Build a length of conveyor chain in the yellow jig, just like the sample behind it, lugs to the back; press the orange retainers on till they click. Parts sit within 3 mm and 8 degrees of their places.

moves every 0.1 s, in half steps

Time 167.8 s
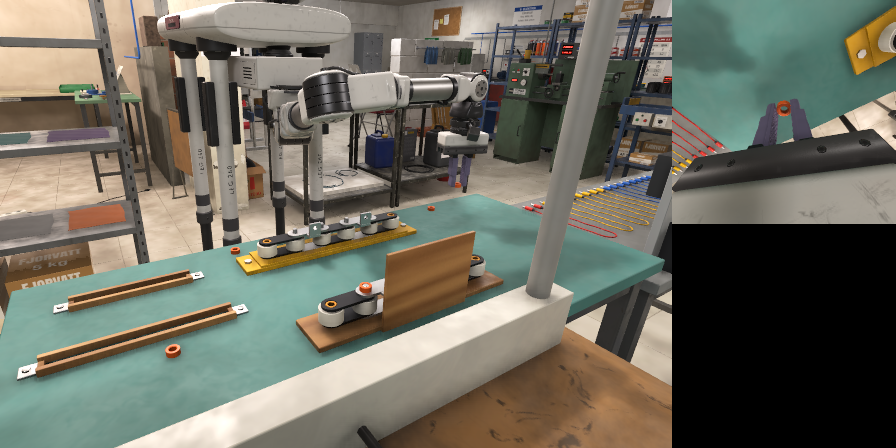C522 R573573495501600500402501482019e492517454

R399502451e390506478
R401500452e388510484
R401502452
R399500451
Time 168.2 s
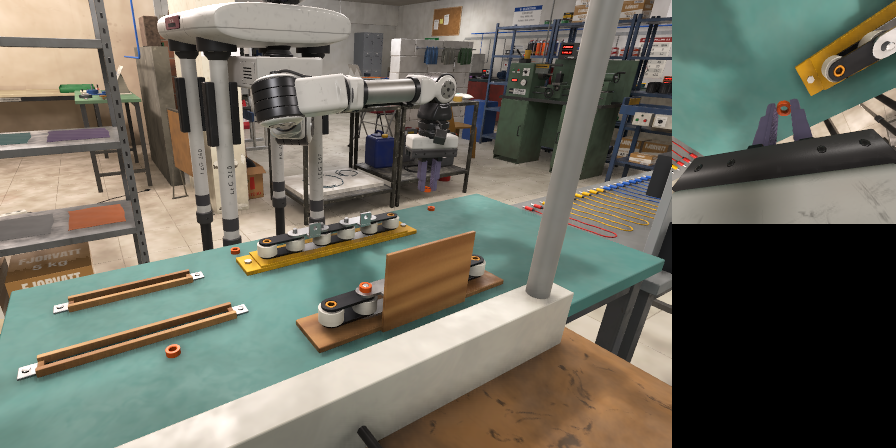C522 R552573485500600500402500481019e468519450

R399500451499498502500
R401502452
R403506453
R407508457e393530526
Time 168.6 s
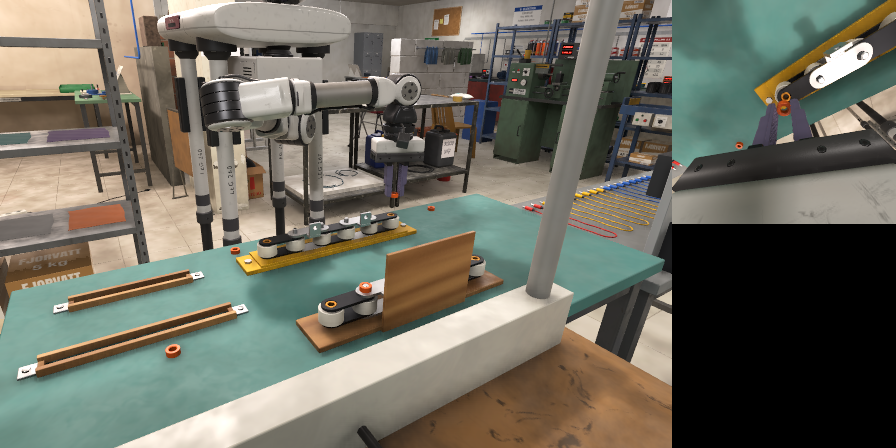C522 R531573474500600500402500480019e443522454

R427516467
R453522477
R477522489
R491514494
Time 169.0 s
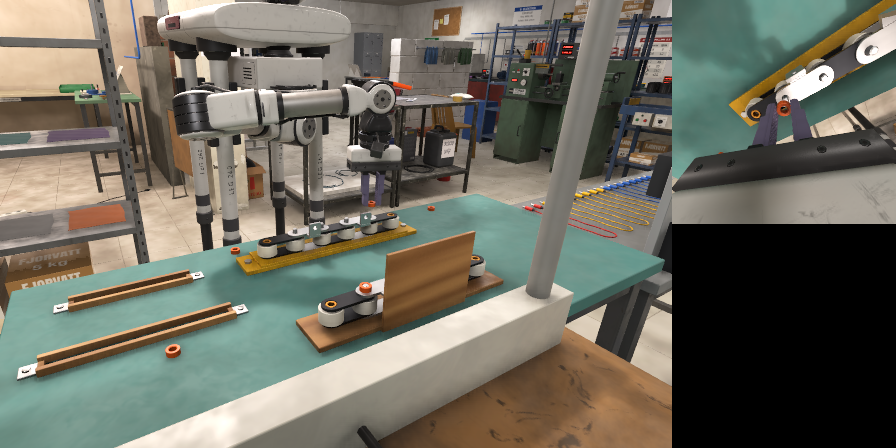C522 R519577469500600500402500480019e430527457

hold
R500502500
hold
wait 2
R500508500
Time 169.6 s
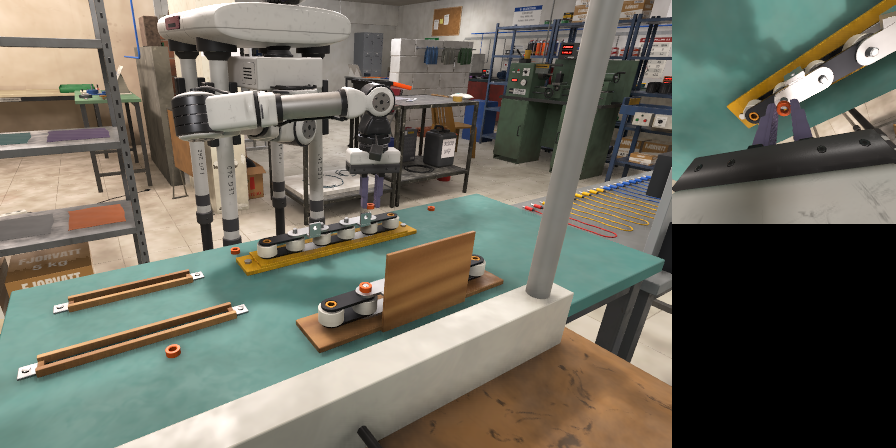C522 R519578469500600500402500480019e430527458

R499518502
R499520502
R500518500
R500518500
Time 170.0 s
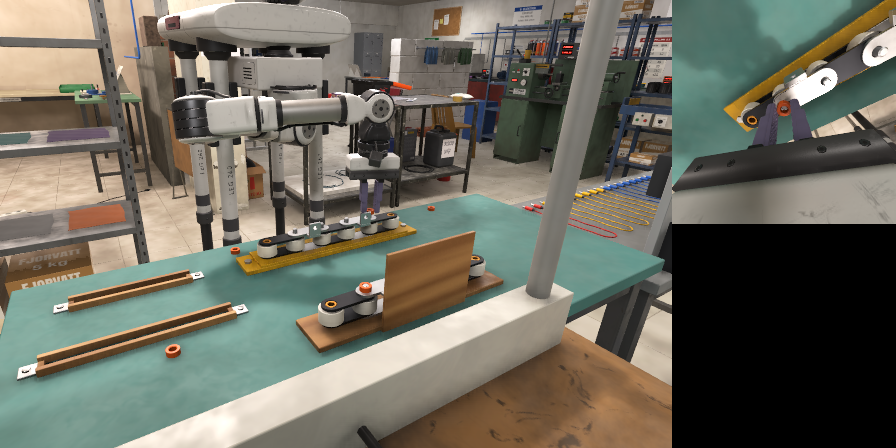C522 R519582469500600500402500481019e430529457

R500518500
R500516500
R500516500
R500518500
